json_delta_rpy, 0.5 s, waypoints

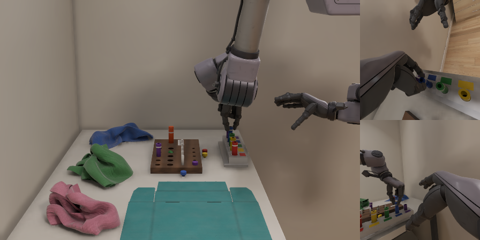R 489 61 132, -6 89 -44, 70 35 62, 96, tips 15 -12 123, 26 105 124, 5 106 125, -16 106 122, -40 102 103. L 480 248 88, 0 0 -100, -69 72 0, 5, tips 14 -31 124, 21 -57 125, 5 -45 63, -12 -43 56, -28 -40 51. Base. Camera -1129 424 533, 97 0 -25, 0 -100 0

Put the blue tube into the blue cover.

{"right": {"position": {"x": -0.2, "y": -0.2, "z": -0.1}, "thumb": {"thumb_x": -0.1, "thumb_y": 0.1, "thumb_z": 0.0}, "index": {"index_x": 0.0, "index_y": -0.1, "index_z": 0.0}, "ring": {"ring_x": 0.0, "ring_y": -0.1, "ring_z": 0.0}}, "left": {"position": {"x": 0.1, "y": 0.0, "z": -8.4}, "grip": 0.08, "thumb": {"thumb_x": 0.0, "thumb_y": 1.0, "thumb_z": 0.0}, "index": {"index_x": 0.1, "index_y": -2.4, "index_z": -0.3}, "middle": {"middle_x": 0.0, "middle_y": 0.8, "middle_z": 0.6}, "ring": {"ring_x": 0.2, "ring_y": 0.5, "ring_z": 0.3}, "little": {"little_x": 0.4, "little_y": 0.5, "little_z": 0.2}}}
